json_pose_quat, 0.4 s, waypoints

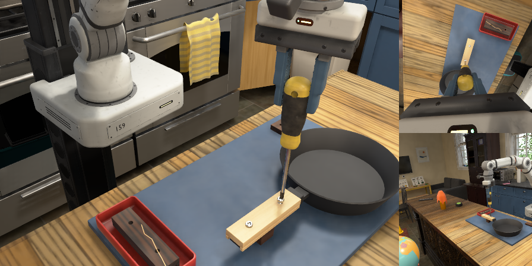R 680 -102 250, 1 -1 -100, -96 -28 0, 31. Camera 896 -503 508, -57 59 -58, 72 70 0
{"arm": {"position": [0.680, -0.102, 0.250], "rotation": [0.002, 0.800, -0.601, 0.005], "gripper": 0.031}}

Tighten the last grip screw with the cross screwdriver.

{"arm": {"position": [0.681, -0.100, 0.250], "rotation": [0.002, 0.989, -0.151, 0.003], "gripper": 0.022}}
